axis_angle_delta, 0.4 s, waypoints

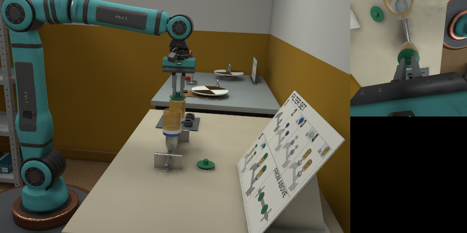R 516 -263 988, 0 0 -100, -89 45 0, 15. Camera 24 -1354 1273, 39 87 -30, 92 -39 4

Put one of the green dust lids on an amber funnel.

position: -0.1 0.0 -1.2; rotation: -0.14 0.08 -0.99 0.5; gripper: 0.9
